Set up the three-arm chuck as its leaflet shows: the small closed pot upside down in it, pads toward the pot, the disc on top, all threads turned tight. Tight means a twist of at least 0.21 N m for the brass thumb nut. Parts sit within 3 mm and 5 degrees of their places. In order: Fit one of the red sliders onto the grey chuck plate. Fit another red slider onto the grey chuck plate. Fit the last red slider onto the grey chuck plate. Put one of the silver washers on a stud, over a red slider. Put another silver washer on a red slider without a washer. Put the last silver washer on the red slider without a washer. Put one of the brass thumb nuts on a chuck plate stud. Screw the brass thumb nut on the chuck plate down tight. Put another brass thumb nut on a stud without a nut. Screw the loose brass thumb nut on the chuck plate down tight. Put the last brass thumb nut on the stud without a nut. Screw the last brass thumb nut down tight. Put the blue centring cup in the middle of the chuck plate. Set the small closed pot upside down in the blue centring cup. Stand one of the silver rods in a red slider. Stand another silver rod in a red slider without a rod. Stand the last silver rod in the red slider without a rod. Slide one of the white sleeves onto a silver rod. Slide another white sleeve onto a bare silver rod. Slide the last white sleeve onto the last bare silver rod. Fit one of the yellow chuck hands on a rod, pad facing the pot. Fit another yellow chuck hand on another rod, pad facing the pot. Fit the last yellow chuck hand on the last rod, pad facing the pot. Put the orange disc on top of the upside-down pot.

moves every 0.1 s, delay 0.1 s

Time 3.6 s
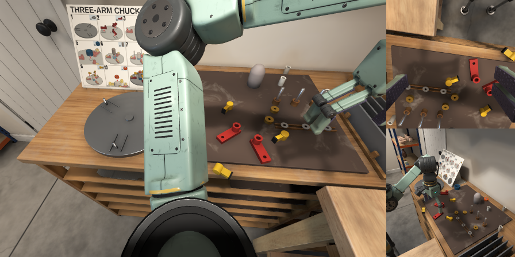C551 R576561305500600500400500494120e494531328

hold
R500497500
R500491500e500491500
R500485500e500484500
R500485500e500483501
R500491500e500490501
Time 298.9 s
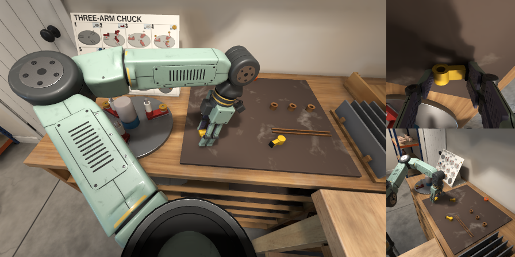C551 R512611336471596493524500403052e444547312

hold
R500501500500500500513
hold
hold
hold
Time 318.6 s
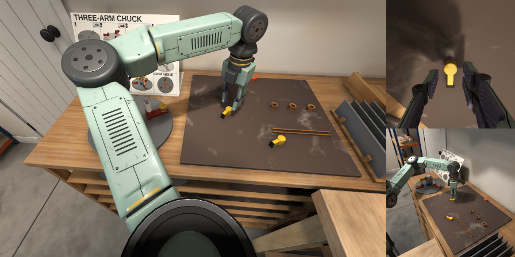C551 R537601367500600500576500434039e458547323

R499513500500501500500
R499517500
R500518500
R500515500
R500511500
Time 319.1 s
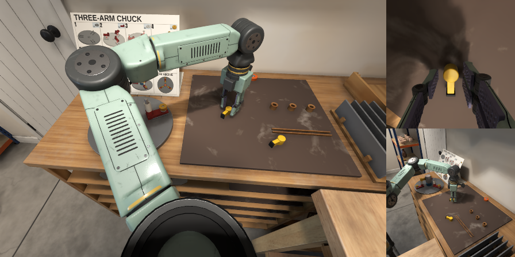C551 R536610367500600500575500434039e457550324

R500505500
hold
hold
R500500500500500500476
hold
hold
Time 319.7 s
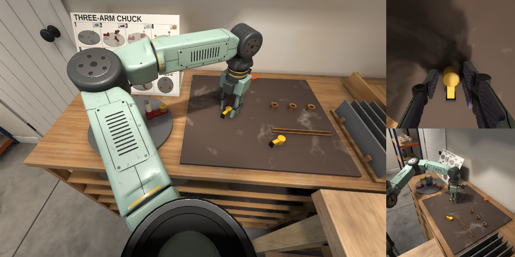C551 R536611367500600500575500434035e457551324

hold
hold
hold
hold
hold
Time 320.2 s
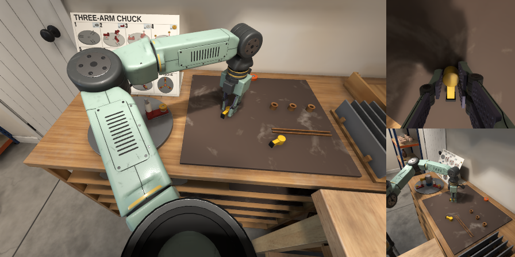C551 R536611367500600500575500434023e457551324

hold
hold
R497490500
R491480499500498500500
R477475499500492500500
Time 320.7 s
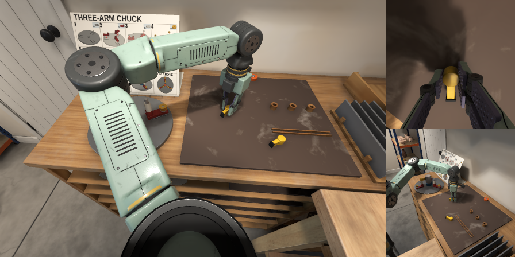C551 R535608367500600500575500434022e457550324

R464476499500486500500
R456479499500482500500
R452482498499480500500
R451484498499479500500
R452485499500479501500
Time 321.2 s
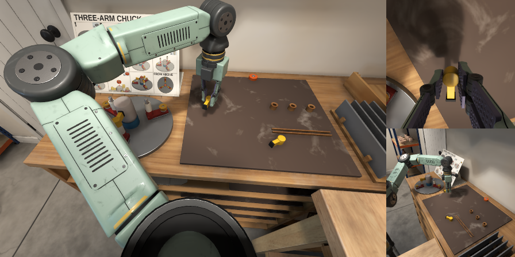C551 R512596366501600500593499463022e442543309

R451484499500478501500
R450484498499477500500
R452484498499477500500e483495473
R451484499500476501500
R452485498500476501500
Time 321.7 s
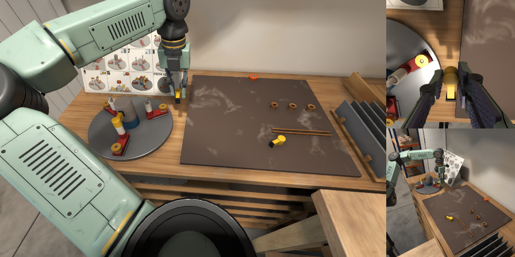C551 R485587365501600500600499505022e432539293

R452485498500476500500
R452484499500476500500e489505483
R452484499500476501500e490507486
R451485499499477501500e493501485
R451484498499477501500
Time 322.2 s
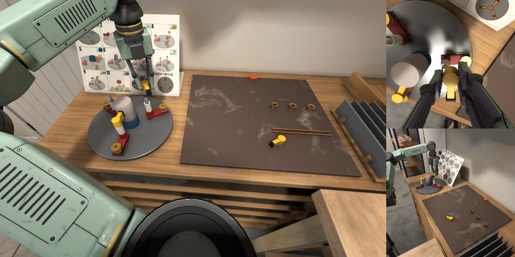C551 R461579364501600500589499545022e427539284

R452484498500478501500
R453486499500480501500
R457495499500482500500
R461505499500483500500
R474518499500486501500
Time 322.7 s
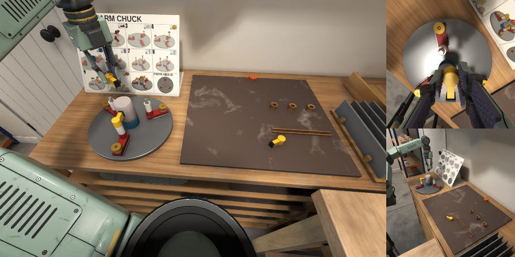C551 R436574363501600500566500575022e426537277

R489527500500489501500
R497526500
R499520500
R500511500
hold
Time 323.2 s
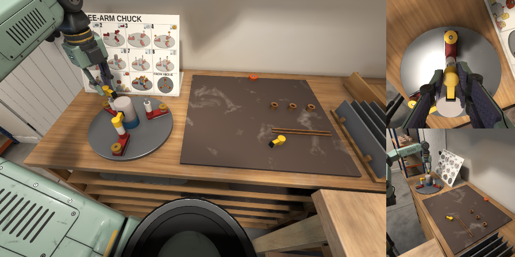C551 R431585363500600499556500583022e423541275

hold
R500503500
R500506500
R500508500500499500500
R500508500
R501508499
